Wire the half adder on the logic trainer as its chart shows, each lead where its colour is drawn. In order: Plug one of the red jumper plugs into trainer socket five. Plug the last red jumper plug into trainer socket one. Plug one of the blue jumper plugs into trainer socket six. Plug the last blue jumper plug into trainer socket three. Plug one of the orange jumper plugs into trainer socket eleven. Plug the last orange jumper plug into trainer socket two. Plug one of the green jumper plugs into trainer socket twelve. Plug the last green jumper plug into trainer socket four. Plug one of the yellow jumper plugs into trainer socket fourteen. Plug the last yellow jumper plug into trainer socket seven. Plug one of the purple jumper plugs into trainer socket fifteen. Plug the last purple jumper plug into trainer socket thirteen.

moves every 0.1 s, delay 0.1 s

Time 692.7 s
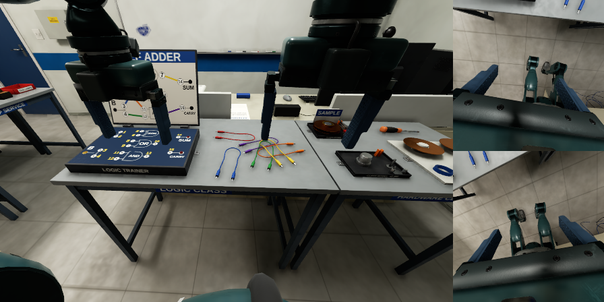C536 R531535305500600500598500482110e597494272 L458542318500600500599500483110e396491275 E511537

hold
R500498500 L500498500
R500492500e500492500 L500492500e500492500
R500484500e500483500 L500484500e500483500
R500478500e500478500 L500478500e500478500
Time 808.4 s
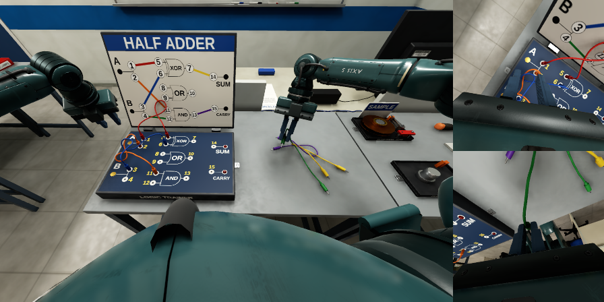C549 R550595346487593466594501467010e607530309 L403591356486593533592500539030e382540269 E487550

R505459497519496494500
R505459496519496494500
R505460497519496494500
R505459498520496494500
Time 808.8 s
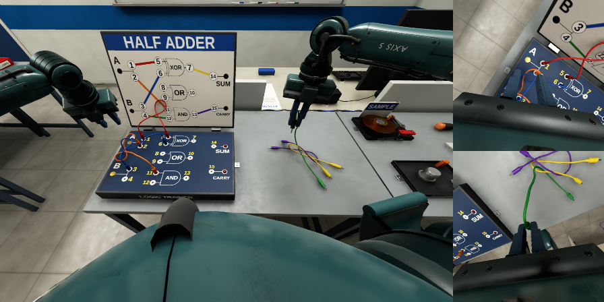C549 R552575345499600499596501474010e613524301 L403591356486593533592500539030e382540269 E487550

R505459498520495495500e509488485
R506460497520495495500
R506460498520496495500
R505460498519497496500
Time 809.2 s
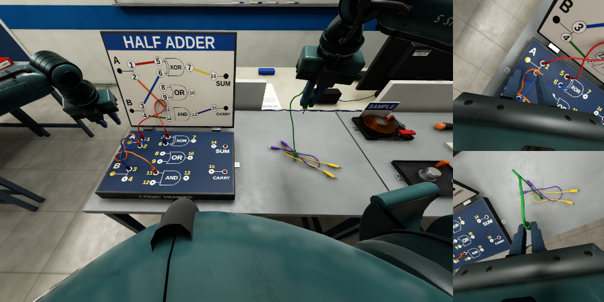C549 R554559344504597526598501480010e617520295 L403590356486593533592500539030e382540269 E487550

R504460499519496496500
R504468499516497497500
R503479499511498498500
R502490500505499499500
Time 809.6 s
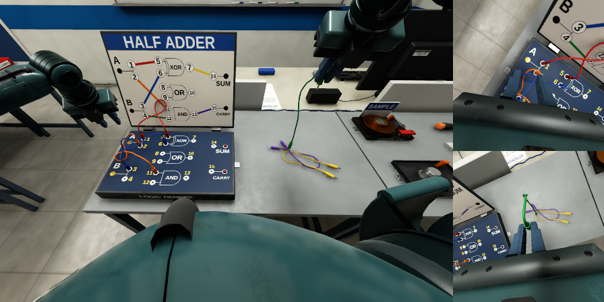C549 R556543344507586550599501485010e619519291 L403590356486593533592500539030e382540269 E487550

hold
hold
hold
R499500500
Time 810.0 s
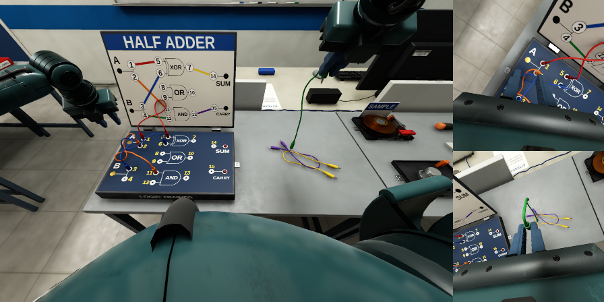C549 R556542344507585552599501485010e619519291 L403590356486593533592500539030e382540269 E487550

hold
R500500500
hold
hold
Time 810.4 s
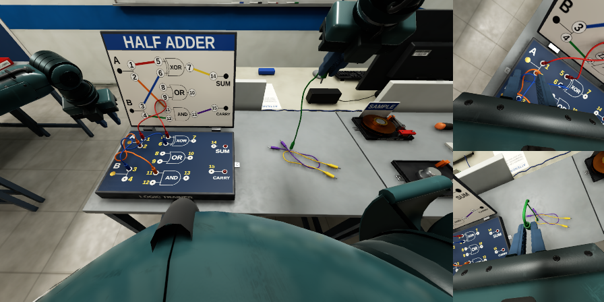C549 R556542344507585552599501485010e619519291 L403590356486593533592500539030e382540269 E487550

hold
hold
hold
hold
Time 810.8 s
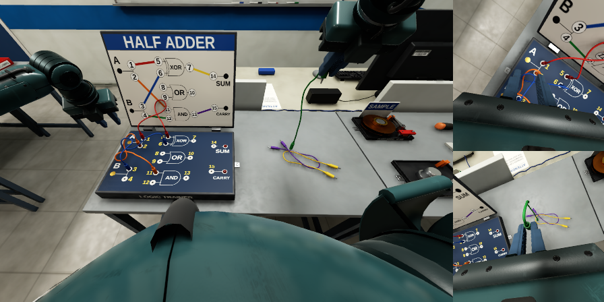C549 R556542344507585552599501485010e619519291 L403590356486593533592500539030e382540269 E487550

R494499500501498500500
R488498499501496500500
R482497498501495499500e493490506
R478497498501494499500e491488508
